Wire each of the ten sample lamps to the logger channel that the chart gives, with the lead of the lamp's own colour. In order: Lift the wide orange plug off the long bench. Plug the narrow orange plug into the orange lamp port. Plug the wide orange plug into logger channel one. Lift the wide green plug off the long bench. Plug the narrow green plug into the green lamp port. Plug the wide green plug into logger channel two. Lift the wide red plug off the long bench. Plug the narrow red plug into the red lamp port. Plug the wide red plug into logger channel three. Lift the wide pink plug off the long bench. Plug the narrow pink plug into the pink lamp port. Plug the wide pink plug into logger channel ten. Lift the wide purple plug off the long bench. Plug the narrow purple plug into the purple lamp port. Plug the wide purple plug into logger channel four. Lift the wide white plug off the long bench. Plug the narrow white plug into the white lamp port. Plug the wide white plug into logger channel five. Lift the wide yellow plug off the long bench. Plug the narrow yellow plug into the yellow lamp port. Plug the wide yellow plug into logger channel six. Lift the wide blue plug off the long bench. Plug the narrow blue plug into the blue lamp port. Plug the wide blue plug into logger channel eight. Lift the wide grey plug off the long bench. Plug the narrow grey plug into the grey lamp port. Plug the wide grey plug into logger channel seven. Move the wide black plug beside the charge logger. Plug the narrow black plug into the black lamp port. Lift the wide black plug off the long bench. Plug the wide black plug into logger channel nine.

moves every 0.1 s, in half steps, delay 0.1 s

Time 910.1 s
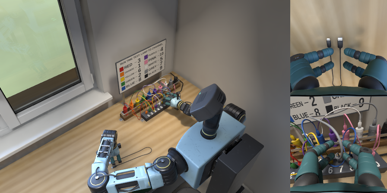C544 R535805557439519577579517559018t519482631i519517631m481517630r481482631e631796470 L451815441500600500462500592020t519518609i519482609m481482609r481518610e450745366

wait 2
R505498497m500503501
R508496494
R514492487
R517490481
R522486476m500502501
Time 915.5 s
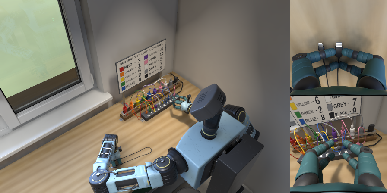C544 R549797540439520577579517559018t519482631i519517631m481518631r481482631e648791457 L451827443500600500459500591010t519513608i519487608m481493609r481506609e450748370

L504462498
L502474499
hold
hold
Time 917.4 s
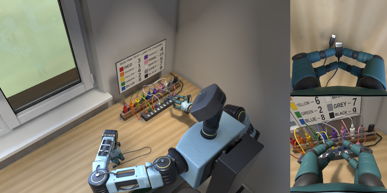C544 R549796540439520577579517559018t519482631i519517631m481518631r481482631e648791457 L452818441501600495426504567010t519513608i519487608m481493609r481506609e450746369

L516478492487398500500
L519474493484388499500
L521472497481378498500e498496514
L521466499478374495500e497492517
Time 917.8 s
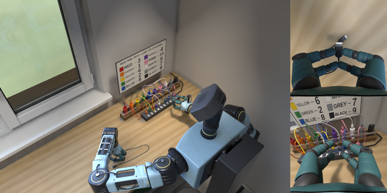C544 R549796540439520577579517559018t519482631i519517631m481518631r481482631e648791457 L455815439506599489402508517010t519513608i519487608m481493609r481506609e450746370

L521460503476374491500
L520454506475376485500
L519448508475380481500
L517442512476386474500
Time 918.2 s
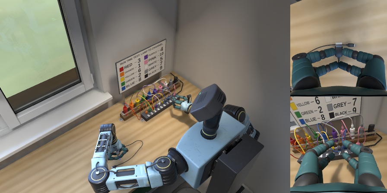C544 R549796540439520577579517559018t519482631i519517631m481518631r481482631e648791457 L458809440520597485414510450010t519513608i519487608m481493609r481506609e450745372

L515436513477392469500
L511428515478398464500
L507420514479404459500e499482485
L504408514483412455500
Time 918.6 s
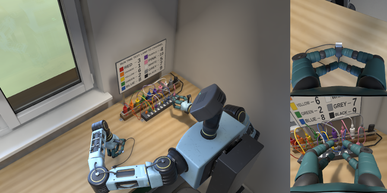C544 R549796540439520577579517559018t519482631i519517631m481518631r481482631e648791457 L461799442542590492459511410010t519513608i519487608m481493609r481506609e450744371

L502394513488422451500
L501380511493432448500
L497366508497440446500
L496354506500448445500
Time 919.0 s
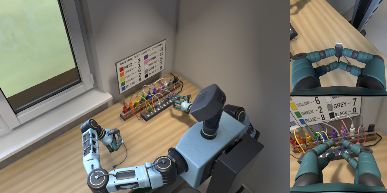C544 R549796540439520577579517559018t519482631i519517631m481518631r481482631e648791457 L461782445564576509503509400010t519513608i519487608m481493609r481506609e450741367

L495346504503454445500
L495338504507460446500
L497328504508464447500e501474479
L499322503512470450500
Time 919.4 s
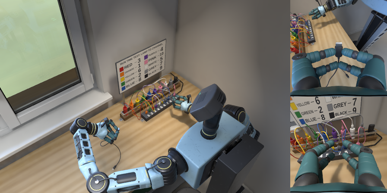C544 R549796540439520577579517559018t519482631i519517631m481518631r481482631e648791457 L461758446579555528530505405010t519513608i519487608m481493609r481506609e450739363

L502316504514476454500
L510318506515482457500
L519322513515486462500
L534332520515490466500e493494523
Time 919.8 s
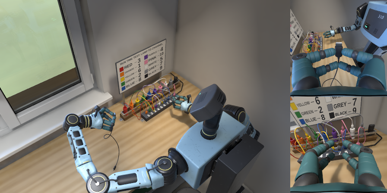C544 R549796540439520577579517559018t519482631i519517631m481518631r481482631e648791457 L461729447585533541543501410010t519513608i519487608m481494609r481506609e450735361

L546344527516492468500e491504533
Re498500501 L558360534515494471500e493516545
L569376543514494473500e494520558
L581392550512496479500e495526569
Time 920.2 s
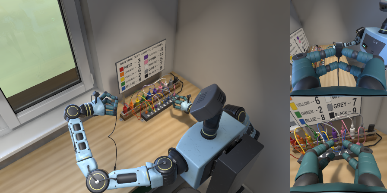C544 R549796540439520577579517559018t519482631i519517631m481518631r481482631e648791457 L468704452587516547547500412010t519513608i519487608m481494609r481506609e450734366

L594408557511498481500e497532583
L607424567510498484500e501534597
L617440575509498487500e509540608
L628456583508498489500e515530606
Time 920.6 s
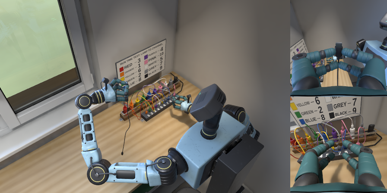C544 R549796540439520577579517559018t519482631i519517631m481518631r481482631e648791457 L482690461588506548548499412010t519513608i519487608m481494609r481506609e449738378

L637472588507498492500
L642486590
L640498586
L629508581
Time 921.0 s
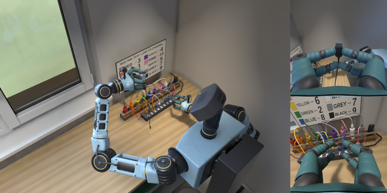C544 R549797540439520577579517559018t519482631i519517631m481518631r481482631e647791457 L503685474588501548548499412010t519513608i519487608m481494609r481506609e451741394

L617516573
L598522562e523498553
L581526550e519502540
L559528536e513502527
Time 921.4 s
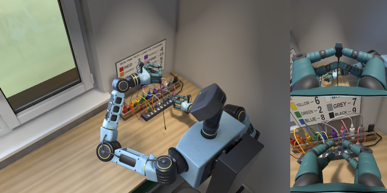C544 R549797540439520577579517559018t519482631i519517631m481518631r481482631e647791457 L520688486588500548548499412010t519513608i519487608m481494609r481506609e456740405

L539530526
R502498499497498495500t500499500i500501500m500501500r500499500 L517532512
R501498502496496486500 L496532500
R500498504491490471500 L473534484
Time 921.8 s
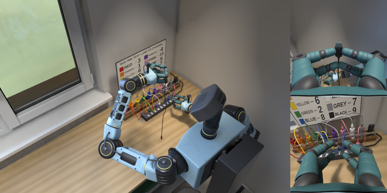C544 R550797541439521576579516559019t519482631i519518631m481518631r481482631e648791458 L526692490587500549549500413010t519513608i519487608m481494609r481506609e457741408

R498498501486478456500i500501500 L453536471
R496500491479466441500 L435534460
R493502477478452435500e541334671 L422534453
R494504459478440435500e526314654 L416532449
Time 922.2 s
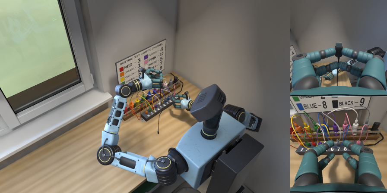C544 R549797540437540566574504568021t519482631i519518631m481519631r481481631e654781474 L519698486587500549549500413010t519513608i519487608m481494609r481506609e455746403

R495504443479428441500e512314623 L414530445
R498504430481420449500e500336589 L417528446
R501504422481414460500e493380556 L421526449
R504502414484408470500 L428522455
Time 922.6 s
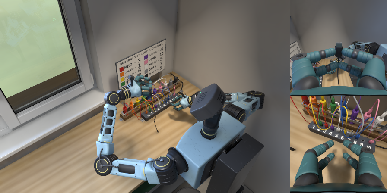C544 R547799531435567536542493590021t519481631i519519631m481519631r481481631e658755495 L505703479587500550550500413010t519513608i519487608m481494609r481506609e453751393

R506502409486404480500 L436522459
R507500404488400493500 L445520464
R509500403488398503500 L452518469
R507504406489406510500 L461516474
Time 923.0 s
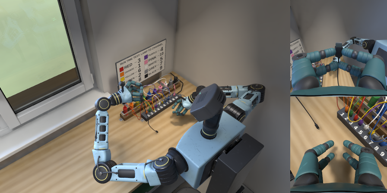C544 R548800517435576497493497600021t519481631i519519631m481519631r481481631e657745499 L495706473587500549549500413010t519513608i519487608m481494609r481506609e452753386

R496512418491422513500 L471514481
R483522431494446512500 L480512485
R467534445495468509500 L489512490
R461536459 L495510494
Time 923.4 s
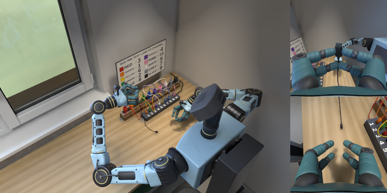C544 R547802504438572468455500589021t519481631i519519631m481519631r481481631e655753498 L490708470587500549549500413010t519513608i519487608m481494609r481506609e452755383

R462530471 L498508496
R474520482
hold
hold
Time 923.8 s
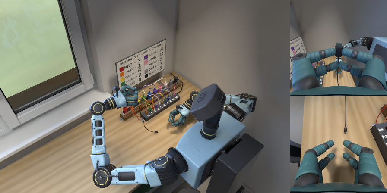C544 R542807499438571465451500587021t519481631i519519631m481519631r481481631e650763498 L489710470587500549549500413010t519513608i519487608m481494609r481506609e452755382

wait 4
L503500496
hold
hold
hold
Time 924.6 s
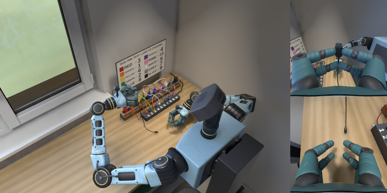C544 R541807499438571465451500587021t519481631i519519631m481519631r481481631e649764498 L490710470587500549549500413010t519513608i519487608m481494609r481506609e452755382

hold
R491500495503500496500
R481500492506502493500
R459502484510502489500
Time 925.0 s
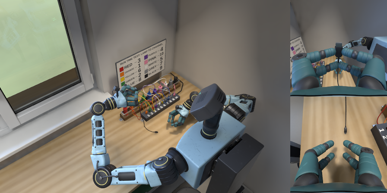C544 R541807499439571466451500587021t519481631i519519631m481519631r481481631e649764498 L490710470587500549549500413010t519513608i519487608m481494609r481506609e452755382

R441504479515504484500
R424504474517506481500
R416504471518508478500
R410502469520508477500
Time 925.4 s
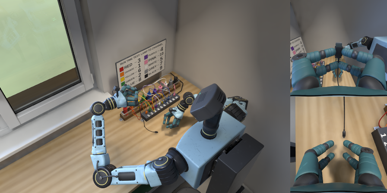C544 R532809496445578472453498588021t519481631i519519631m481519631r481481631e640771500 L490710470587500549549500413010t519513608i519487608m481494609r481506609e452755382

R410504469521508479500
R416506471521506479500
R423510472520506482500
R438520476516504486500
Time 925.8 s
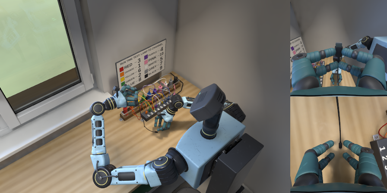C544 R518810492454587482455495589021t519481631i519519631m481519631r481481631e620778503 L490710470587500549549500413010t519513608i519487608m481494609r481506609e452755382

R452526483509504491500
R468530489505502496500
R481528492
R490522494
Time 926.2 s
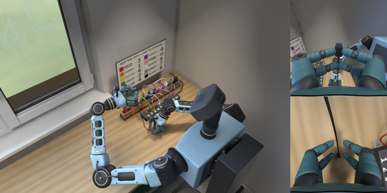C544 R510814490459590487457493590021t519481631i519519631m481519631r481481631e608781502 L489710470587500549549500413010t519513608i519487608m481494609r481506609e452755382

R495516498
hold
hold
hold
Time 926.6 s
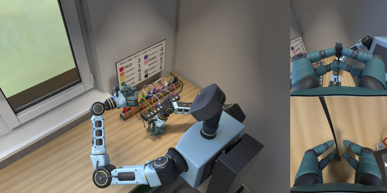C544 R509817489459590488457493590021t519481631i519519631m481519631r481481631e606782501 L489710470587500549549500413010t519513608i519487608m481494609r481506609e452755382

hold
R502498495511506510500
R503496492520510519500t500505500i500494500m500494500r500505500
R504496489520510519500
Rr500505500
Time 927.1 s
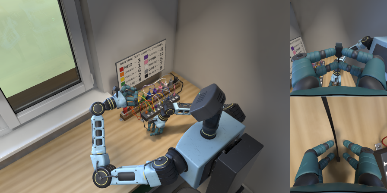C544 R508817489456589492459487590020t519482631i519518631m481518631r481482631e608782500 L489710470587500549549500413010t519513608i519487608m481494609r481506609e452755382

Rt500505500i500494500m500494500r500506500
Rt500505500i500494500m500494500r500505500
Ri500494500m500494500r500505500
Rt500505500i500494500m500494500r500506500
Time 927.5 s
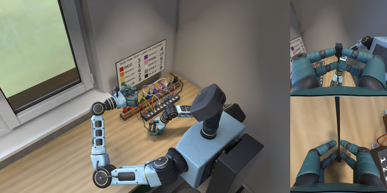C544 R509816488451587499462480590006t519489631i519511631m481511631r481488631e610783499 L489710470587500549549500413010t519513608i519487608m481494609r481506609e452755382

R502498499t500505500i500495500m500495500r500506500
Rt500505500i500494499m500499499r500501499
Rt500505500i500494499m500499499r500501499
Rt500506500i500494499
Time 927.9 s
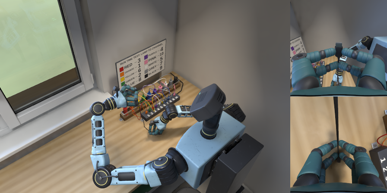C544 R509816488451587499462480591000t519493631i519507632m481508632r481491632e610783499 L489710470587500549549500413010t519513608i519487608m481494609r481506609e452755382

Rt500502499i500496499m500496499r500504499
Rt500506497i500490496m500490497r500510497
Rt500510495i500483492m500484494r500516494
Rt500513494i500479489m500480491r500520491
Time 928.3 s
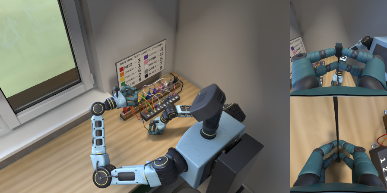C544 R508816488451587499462480591000t519494632i519507633m481508632r481491632e610783499 L489710470587500549549500413010t519513608i519487608m481494609r481506609e452755382

Rt500513493m500481490
Rt500511495i500482491m500483492r500517492
Rt500509495i500485492m500486493r500514493
Ri500484492m500485493r500515493
R502496499
R501486502t500510495m500485492
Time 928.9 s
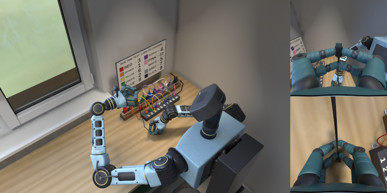C544 R508816488451587499462480591000t519495631i519506633m481507632r481491632e610783499 L489710470587500549549500413010t519513608i519487608m481494609r481506609e452755382

R497470504i500483491m500484492r500516492 L503500501
R495442509t500511495 L506500513500496500500
R491414513r500517492 L512502530500492500500
R491394518501500502500m500483492 L520504561500482500500e501496526
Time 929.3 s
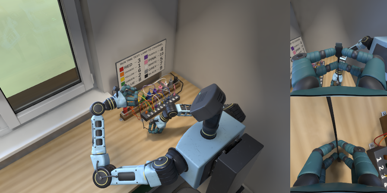C544 R508813489451587499462480591000t519495631i519505632m481507632r481492632e609782500 L490710470587500549549500413010t519513608i519487608m481494609r481506609e452755382

R493386528502504504500t500512495i500482490m500482491r500518491 L529508590500474500500e502492537
R513400551501512511500t500512494i500481489m500481490r500519490 L536510614500468500500e504490547
R532418578500520518500t500513494i500480489 L540510627500462500500
R558440610498532528500 L543512632500460500500
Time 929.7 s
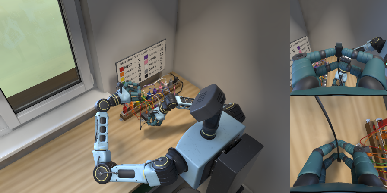C544 R507796493449586500465479591000t519495631i519505632m481507632r481492632e605778504 L493711482581500558558500419010t519513608i519487608m481494609r481506609e453755387

R577456630497538535500 L544510634501460502500
R588466644496544539500 L544510634503460501500
R593470649497546541500e651464482 L543510632503458501500
R593472651500548542500 L541512633502458499500
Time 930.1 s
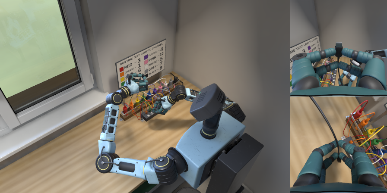C544 R517788512436577509486477596000t519495631i519505632m481507632r481492632e622775505 L499713504568500573573500432010t519513608i519487608m481494609r481506609e455752398

R593474651500548542500 L541512633500458500500e522436574
R593474649500548542500 L539510634500458500500
R593474651500548542500 L538510632501458502500
R594474648500548542500 L538508628503460501500
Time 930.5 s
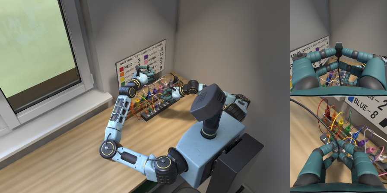C544 R531783536425561526516478596000t519495631i519505632m481507632r481492632e643768500 L505715526551501586586499449010t519513608i519487608m481494609r481506609e458744410

R594474648500548542500 L537508620503462501500
R594474648498548543500 L531506598503470501500
R594476648498548543500 L521504572502476499500
R594476648497550541500 L511502541502484499500
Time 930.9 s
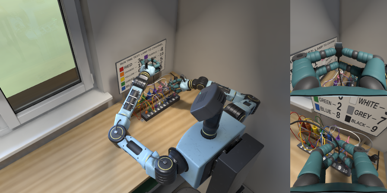C544 R545779560422544545543486589000t519495631i519505632m481507632r481492632e653764495 L511717546534500594594500466010t519513608i519487608m481494609r481506609e468738424

R593480646497550541500
R580484641498546538500
R562494632498540534500
R527510618499530525500
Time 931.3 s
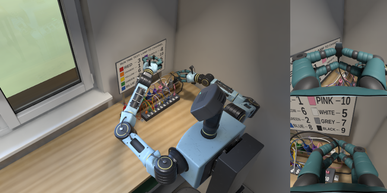C544 R560775584428527563566500575000t519495631i519505632m481507632r481492632e651769492 L513717551527500596596500473010t519513608i519487608m481494609r481506609e474740429

R492526601501520515500
R468538582
R460544561501506502500
R467540538 L500498496
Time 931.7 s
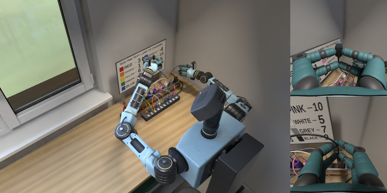C544 R563777602434520572575508566000t519495631i519505632m481507632r481492632e641773498 L513718552527500596596500473010t519513608i519487608m481494609r481506609e474741429

R477530517
R489520505
R495510498
hold
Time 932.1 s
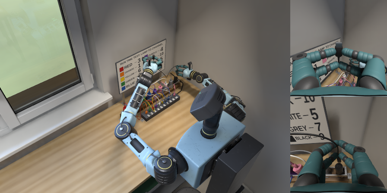C544 R559783607435520573575508565000t519495631i519505632m481507632r481492632e635774501 L513717552527500596596500473010t519513608i519487608m481494609r481506609e474741429

hold
hold
hold
hold
R497496495
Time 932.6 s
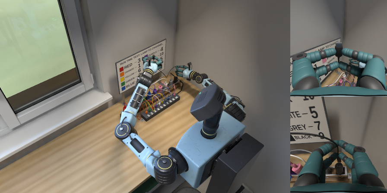C544 R559783607435520573575508565000t519495631i519505632m481507632r481492632e634774501 L513717552527500596596500473010t519513608i519487608m481494609r481506609e474741429

R497496493 L499498494
hold
hold
hold
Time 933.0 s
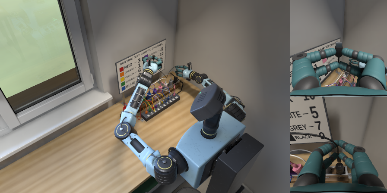C544 R558783607435520573575508565000t519495631i519505632m481507632r481492632e634775501 L512717551527500596596500473010t519513608i519487608m481494609r481506609e474741429

hold
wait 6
R500502496
R499508494497498499500
R501516493496498497500
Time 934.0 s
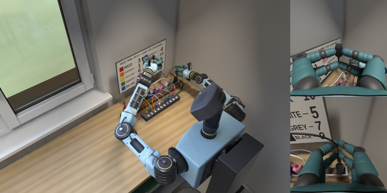C544 R558783607435520573575508565000t519495631i519505632m481507632r481492632e634775501 L512717551527500596596500473010t519513608i519487608m481494609r481506609e474741429

R501522493496498495500
R499520494496498497500
R498516496
R496510497
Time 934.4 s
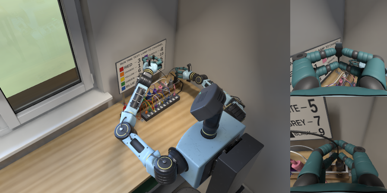C544 R558787606434523572575508566000t519495631i519505632m481507632r481492632e634775501 L512717551527500596596500473010t519513608i519487608m481494609r481506609e474741429

R496506500
R496504500
R497504499
R497506499
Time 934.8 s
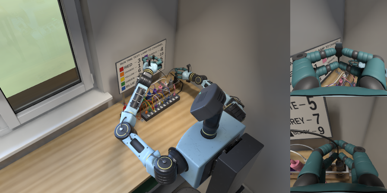C544 R558788607434523572574509566000t519495631i519505632m481507632r481492632e633775501 L512717551527500596596500473010t519513608i519487608m481494609r481506609e474741429

R496506497
R496508497
R497512499
R499514498
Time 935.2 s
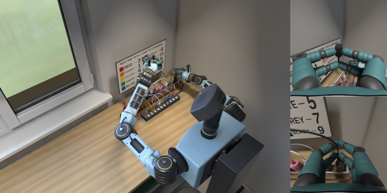C544 R557789607434522572575509566000t519495631i519505632m481507632r481491632e633775501 L512717551527500596596500473010t519513608i519487608m481494609r481506609e474741429

R499518498
R499520498
R499524498
R500524500
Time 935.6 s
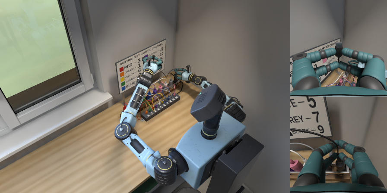C544 R557790607434522572575509566000t519495631i519505632m481507632r481491632e632776501 L512717551527499596596500473010t519513608i519487608m481494609r481506609e474741429

R500524500
hold
hold
R500510496
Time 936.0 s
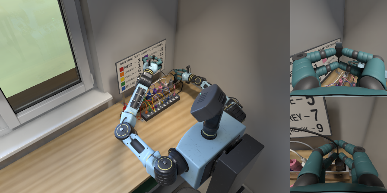C544 R557792607434522572575509566000t519495631i519505632m481507632r481491632e631776501 L513717551527499596596500473010t519513608i519487608m481494609r481506609e474740429

R500500496
R501496493e510490502
R501494493
R501494493
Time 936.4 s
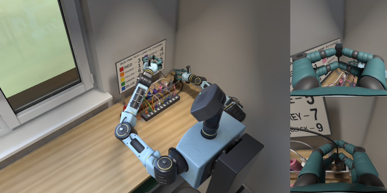C544 R557792607434522572575509566000t519495631i519505632m481506632r481492632e631776501 L513717551527500596596500473010t519513608i519487608m481494609r481506609e474741429

hold
Rr500516492
Rm500489494r500512494
hold
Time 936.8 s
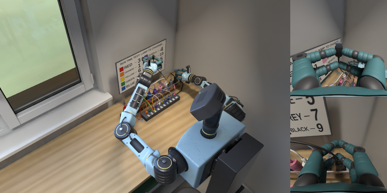C544 R557791607434523572575509566000t519495631i519505632m481500629r481499629e632775501 L512717551527500596596500473010t519513608i519487608m481494609r481506609e474741429

hold
hold
hold
hold
hold
